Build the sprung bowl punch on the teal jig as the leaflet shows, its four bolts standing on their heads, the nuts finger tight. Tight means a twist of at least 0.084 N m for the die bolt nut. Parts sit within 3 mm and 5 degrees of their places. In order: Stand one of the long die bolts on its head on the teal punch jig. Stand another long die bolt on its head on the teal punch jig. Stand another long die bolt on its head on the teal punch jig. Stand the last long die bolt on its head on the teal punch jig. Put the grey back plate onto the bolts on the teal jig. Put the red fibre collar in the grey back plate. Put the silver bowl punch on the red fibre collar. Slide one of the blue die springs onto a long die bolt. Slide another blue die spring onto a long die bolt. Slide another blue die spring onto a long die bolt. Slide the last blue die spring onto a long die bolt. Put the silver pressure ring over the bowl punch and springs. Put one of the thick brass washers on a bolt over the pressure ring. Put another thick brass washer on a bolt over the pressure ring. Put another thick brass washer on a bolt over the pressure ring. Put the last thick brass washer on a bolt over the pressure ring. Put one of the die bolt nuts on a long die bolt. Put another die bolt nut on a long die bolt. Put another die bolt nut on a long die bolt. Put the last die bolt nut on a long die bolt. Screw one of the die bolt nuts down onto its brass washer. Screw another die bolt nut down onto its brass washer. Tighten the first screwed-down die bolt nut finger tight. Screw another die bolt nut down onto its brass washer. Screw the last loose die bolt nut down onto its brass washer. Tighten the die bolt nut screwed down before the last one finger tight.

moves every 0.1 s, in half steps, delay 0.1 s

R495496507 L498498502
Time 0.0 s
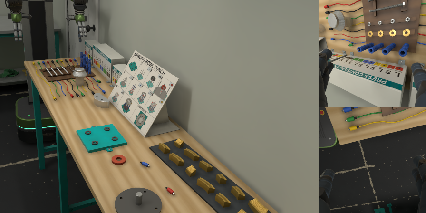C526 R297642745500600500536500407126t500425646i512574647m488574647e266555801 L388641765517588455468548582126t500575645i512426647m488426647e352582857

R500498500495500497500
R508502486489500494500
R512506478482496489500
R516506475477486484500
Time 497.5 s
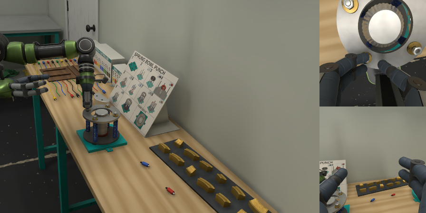C526 R416604494596483524522491403086t500448646i512551646m488551647e369578385 L437655558501600502498502400016t500517646i512485646m488484647e353599558

L508494501496420501500
L513496502498372500500i500497502
L513496506498356498500i500498502
L514498510500352498500i500499501
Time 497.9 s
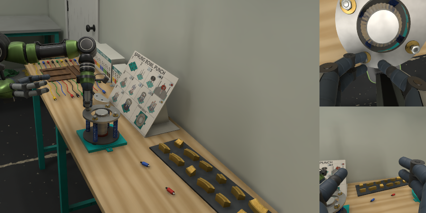C526 R416604494596483524522491403086t500448646i512551646m488551647e370578385 L438655558499600501538502407017t500517646i512481648m488484647e346602557

L513500514500352498500i500501500
L511506516500356498500
L509508515499380496500
L504506510501424496500i500500499
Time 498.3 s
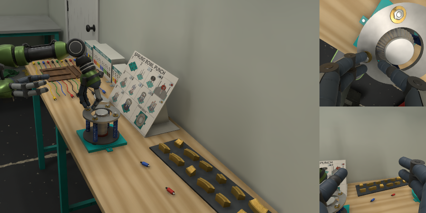C526 R416604494596483524522491403086t500448646i512551646m488551647e369578385 L441655560498600500595502468016t500517646i512483647m488484647e339604554

hold
L498506502502490498500
L498504502
hold
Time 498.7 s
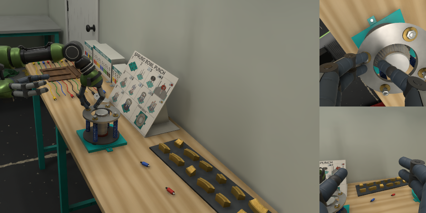C526 R416604494596483524522491403086t500448646i512551646m488551647e369578385 L441655561500600500600500491016t500517646i512483646m488484647e338605553

L496504501500506500500i500500501
L493508495500542502500
L490514490500586502500
L487514486500624502500
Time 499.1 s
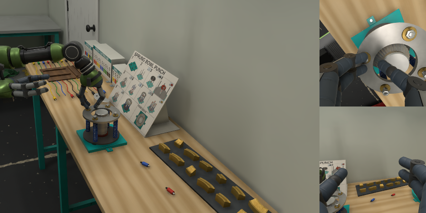C526 R416604494596483524522491403086t500448646i512551646m488551647e369578385 L441655561499600501598501480016t500517646i512484646m488484647e339605554

L485514484498642500500
L483512487496650499500i500498503
L482510487496652499500
L478506492496652501500
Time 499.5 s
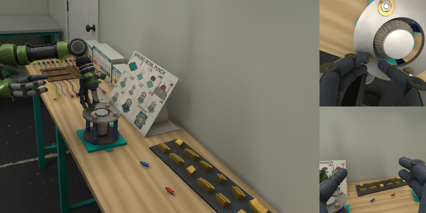C526 R416604494596483524522491403086t500448646i512551646m488551647e369578385 L439656559500600502554502416015t500517646i512486645m488484647e346602557

L477502494496646503500i500497504
L485498496496574503500
L499494496496480501500i500497503
L510496500496400501500
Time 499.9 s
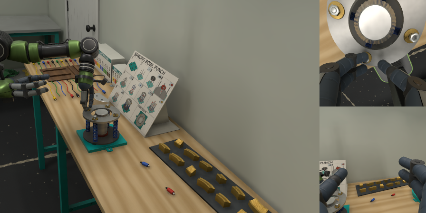C526 R416605494596483524522491403086t500448646i512551646m488551647e369578385 L437655558501600502491502400016t500517646i512484648m488484647e352599558

L513498504498364500500
L514498508498354498500i500499500
L512500512498352498500
L511502514499354496500
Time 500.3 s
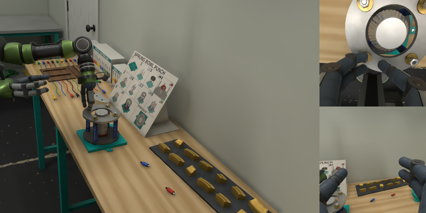C526 R416604494596483524522491403086t500448646i512551646m488551647e369578385 L439655559499600501562502422016t500517646i512483648m488484647e343603556

L509506517499360496500i500499499
L505510507501424496500i500499499
L498514498500514498500
L490514490500594500500i500498500
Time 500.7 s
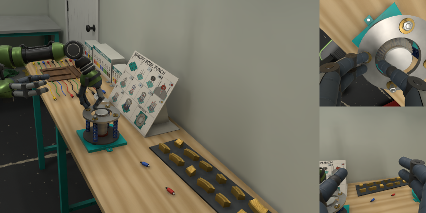C526 R416604494596483524522491403086t500448646i512551646m488551647e369578385 L441655561500600500597501477016t500517646i512485646m488484647e339605554

L485514486500634500500
L483512487498648498500i500497502
L482510487498652498500
L478506492496652501500i500496504
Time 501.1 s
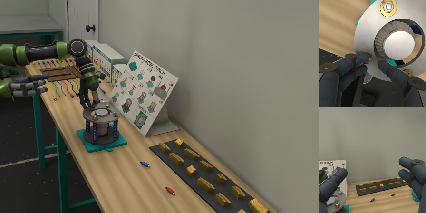C526 R416604494596483524522491403086t500448646i512551646m488551647e369578385 L439656559500600502557502418015t500517646i512486644m488484647e345602557

L477502494496650501500
L485498496496590503500i500496504
L497494496496498503500i500496503
L508494499498414500500
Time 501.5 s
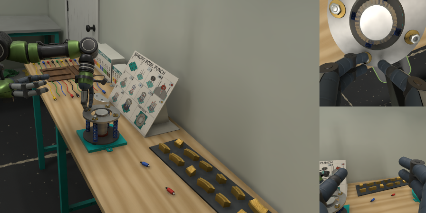C526 R416605494596483524522491403086t500448646i512551646m488551647e369578385 L437655558501600502490502400016t500517646i512483647m488484647e353599558

L513496502498370500500
L514496508498356498500
L514498512498352498500
L513502514500354498500i500501500
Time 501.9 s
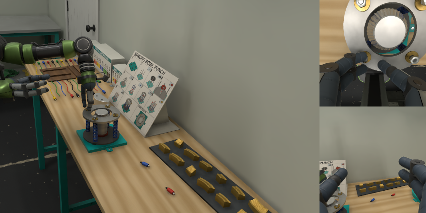C526 R416604494596483524522491403086t500448646i512551646m488551647e370578385 L439655559499600501558502419017t500517646i512482648m488484647e343603556

L511506516500356498500i500502499
L506510511499408496500
L498514500501496496500i500501499
L490516490502580498500
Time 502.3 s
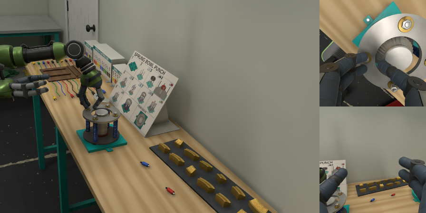C526 R416604494596483524522491403086t500448646i512551646m488551647e369578385 L441655561499600500597501477016t500517646i512484647m488484647e339605554

L487514486500628500500
L485512484498646500500
L483510487498650500500
L480508489496652501500i500498503
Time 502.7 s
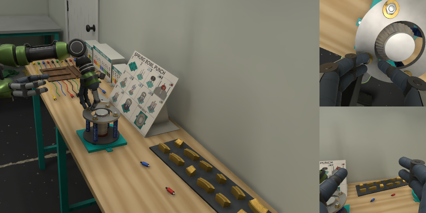C526 R416604494596483524522491403086t500448646i512551646m488551647e369578385 L439656559499600502561502421015t500517646i512486645m488484647e345602556

L477504494496652501500i500497503
L481498495494608501500
L493494495496516501500i500497503
L506494499496428501500
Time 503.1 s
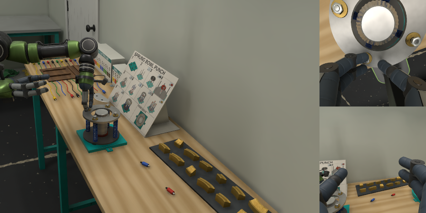C526 R416605494596483524522491403086t500448646i512551646m488551647e369578385 L437655558501600501490501400016t500517646i512484646m488484647e353599558

L513496502498376500500
L513496506498358500500
L512496510498354500500
L512500512500352498500
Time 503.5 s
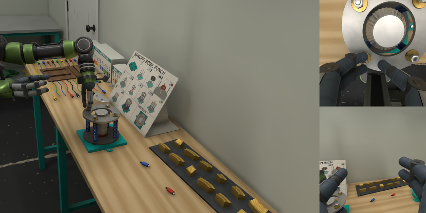C526 R416604494596483524522491403086t500448646i512551646m488551647e370578385 L439655559499600501555502416016t500517646i512483648m488484647e344603556

L511504516500354498500i500500499
L508508513501392496500i500501499
L500512502499478496500i500500499
L492514491500564498500
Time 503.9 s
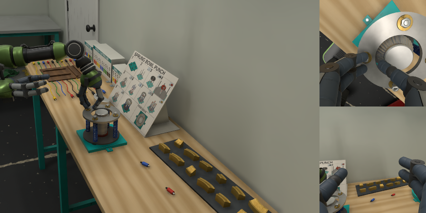C526 R416604494596483524522491403086t500448646i512551646m488551647e369578385 L441655561499600500597501477016t500517646i512484646m488484647e339605554

L485514486500622500500
L483512487500644500500
L482510487498650500500i500498502
L480508489496652501500i500497503
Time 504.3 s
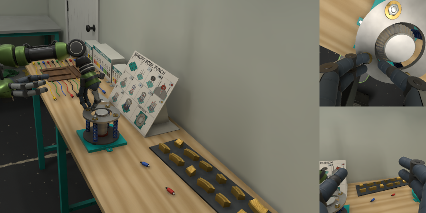C526 R416604494596483524522491403086t500448646i512551646m488551647e369578385 L439656559499600502564502423015t500517646i512486644m488484647e345603556

L478504492496652501500
L479498496496624501500i500496504
L491494495496536501500
L504492497496446501500i500497503
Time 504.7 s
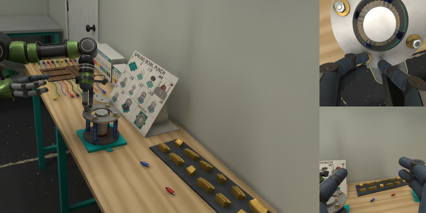C526 R416604494596483524522491403086t500448646i512551646m488551647e369578385 L436656558501600502491502400016t500517646i512484646m488484647e353599558

L513496502496382501500
L513496506498360500500
L514498510498354500500
L512500512500354498500i500499500
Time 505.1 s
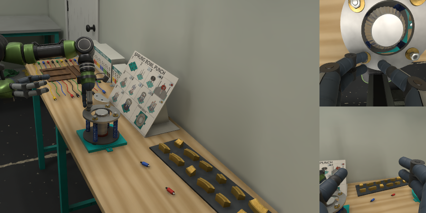C526 R416604494596483524522491403086t500448646i512551646m488551647e370578385 L439655559499600501551502414017t500517646i512483648m488484647e344603556

L511504514500354498500i500501499
L506508513499378496500
L501512504499460496500i500500499
L493514493500548498500
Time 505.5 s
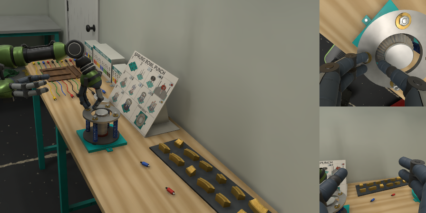C526 R416604494596483524522491403086t500448646i512551646m488551647e369578385 L441655561499600500597501476016t500517646i512485647m488484647e339605554

L488514488500614500500
L485512484500640500500
L483512487498650500500i500497502
L480510487498652500500i500496503
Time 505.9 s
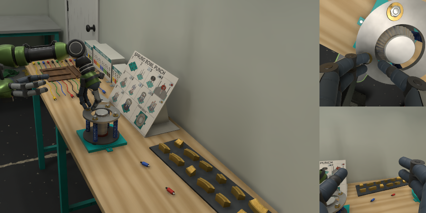C526 R416604494596483524522491403086t500448646i512551646m488551647e369578385 L439656559500600502568502426015t500517646i512486644m488484647e344603556

L476504492496652501500
L477500496496644501500i500496504
L481500497494604503500i500496504
L487502498496558503500
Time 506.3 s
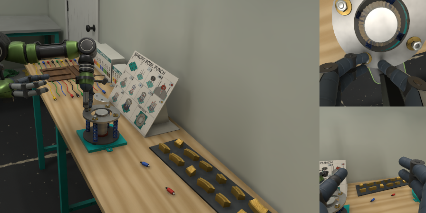C526 R416604494596483524522491403086t500448646i512551646m488551647e369578385 L437656558501600502490502401016t500517646i512484646m488484647e354599558

hold
Li500498502
hold
hold
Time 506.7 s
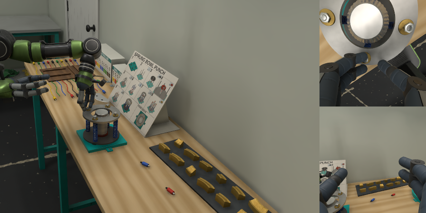C526 R416604494596483524522491403086t500448646i512551646m488551647e369578385 L436655558501600501475501403017t500517646i512483647m488484647e355598558

L502500498498454502500i500499501
L508498499498404502500
L514496502498366500500
L515496504498356498500
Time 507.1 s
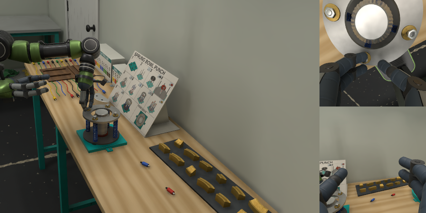C526 R416605494596483524522491403086t500448646i512551646m488551647e369578385 L437655558500600502507502400016t500517646i512483648m488484647e350600558

L514498508498354498500i500499500
L512498512500352498500
L511502514500354498500i500501499
L509506515499366496500i500501499
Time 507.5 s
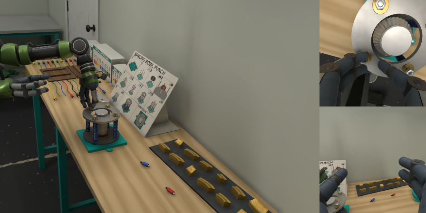C526 R416604494596483524522491403086t500448646i512551646m488551647e369578385 L440655560498600501580502440017t500517646i512483648m488484647e341604555

L503510506499442496500
L495514495500532498500
L490514488502606500500
L485514486500638500500
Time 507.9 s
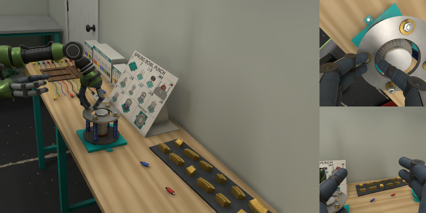C526 R416604494596483524522491403086t500448646i512551646m488551647e369578385 L440656560499600500593501463016t500517646i512485645m488484647e340604554

L483512487498648500500
L482510487496652501500
L478506492496652501500i500497503
L477502494496646501500
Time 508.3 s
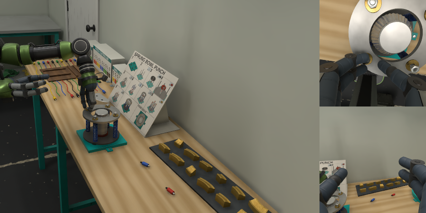C526 R416604494596483524522491403086t500448646i512551646m488551647e369578385 L438656559500600503534502406015t500517646i512485645m488484647e349601557

L485496494496574501500
L497494496496480501500i500498503
L510494498496400501500
L513496504496366501500i500500501
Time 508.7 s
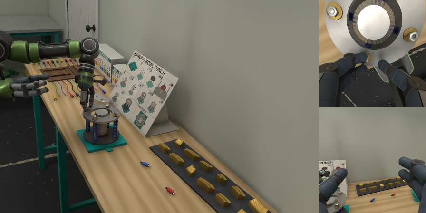C526 R416605494596483524522491403086t500448646i512551646m488551647e369578385 L437655558501600502504502400017t500517646i512483647m488484647e350600558

L514498508498356500500
L512498512498352498500
L511502514500354498500i500500499
L509506515499358496500i500501499
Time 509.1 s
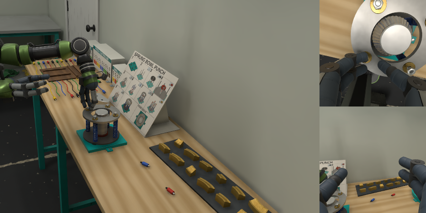C526 R416604494596483524522491403086t500448646i512551646m488551647e369578385 L440655559498600501578502437016t500517646i512483648m488484647e341604555

L505510507499424496500
L497514496500514498500
L490516490500594500500i500499500
L485516486500634500500
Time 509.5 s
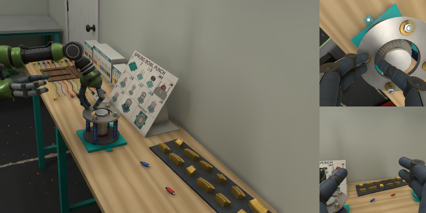C526 R416604494596483524522491403086t500448646i512551646m488551647e369578385 L440656560499600500594501466015t500517646i512485646m488484647e340604554

L483514487500648500500i500497502
L482512487498652500500
L480508489496652501500
L476502492496652503500i500496504
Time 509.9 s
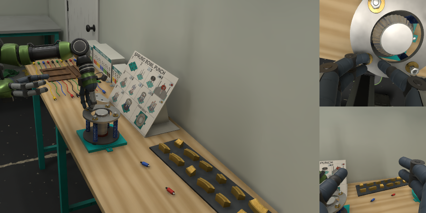C526 R416604494596483524522491403086t500448646i512551646m488551647e369578385 L438656559500600503538502408015t500517646i512485644m488484647e348601557

L485496494494592503500
L497494494494498503500
L508494499496414501500i500500502
L513496502498370500500
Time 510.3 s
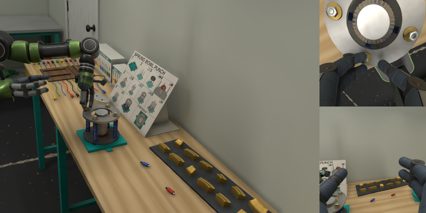C526 R416605494596483524522491403086t500448646i512551646m488551647e369578385 L437655558500600502501502400017t500517646i512482648m488484647e351600558

L513496506498356498500i500501501
L514498510498352498500
L511502514500354498500i500501500
L509506517500356498500i500501499
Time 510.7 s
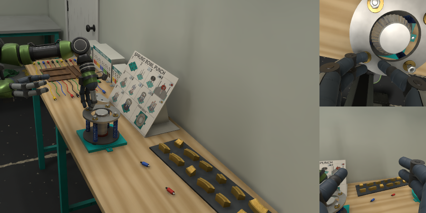C526 R416604494596483524522491403086t500448646i512551646m488551647e369578385 L440655559498600501575502434016t500517646i512483648m488484647e341604555

L506510511499408496500i500500499
L500514500499496496500i500499499
L492516489500580498500i500498500
L485516486502628500500
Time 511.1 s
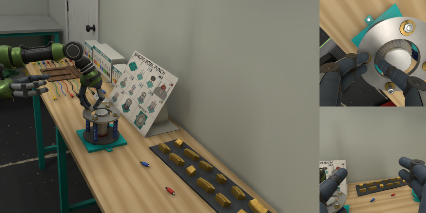C526 R416604494596483524522491403086t500448646i512551646m488551647e369578385 L441656560500600500595500469015t500517646i512485646m488484647e339604554

L483514487500646500500
L482512487498650500500i500497502
L480510489496652501500i500496503
L479504494496652503500
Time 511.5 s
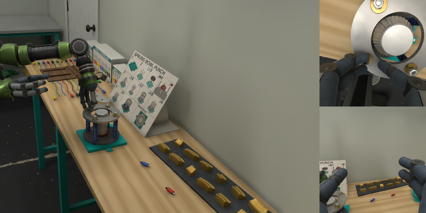C526 R416604494596483524522491403086t500448646i512551646m488551647e369578385 L438656559500600503543502410016t500517646i512484645m488484647e347601557

L483498495494610503500
L495494495496518503500i500498503
L508494497496430501500
L513496502498376500500i500501502
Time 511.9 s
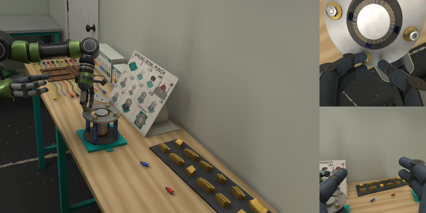C526 R416605494596483524522491403086t500448646i512551646m488551647e369578385 L437655558500600502498502400017t500517646i512482647m488484647e351600558

L513496506498358498500
L512498510498352498500
L510500512498352498500i500499500
L509506517500356498500i500500499
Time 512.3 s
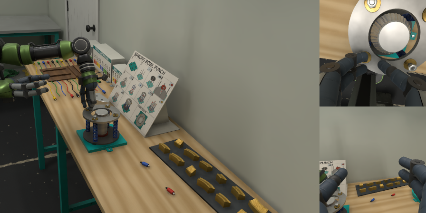C526 R416604494596483524522491403086t500448646i512551646m488551647e369578385 L439655559499600501572502430016t500517646i512484648m488484647e342604555

L506510513499392496500
L500514502501478496500
L493516493502564498500
L487516486500622500500i500498501
